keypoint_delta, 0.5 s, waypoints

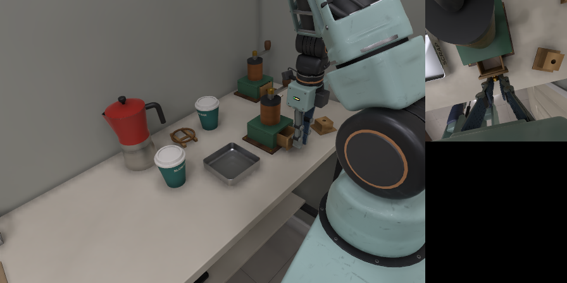R 200 499 651, -3 100 2, 74 1 67, 16. Base. Camera 543, -6 59 80, 99 10 0

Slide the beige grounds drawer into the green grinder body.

R474500526516500508493499487 B500500500
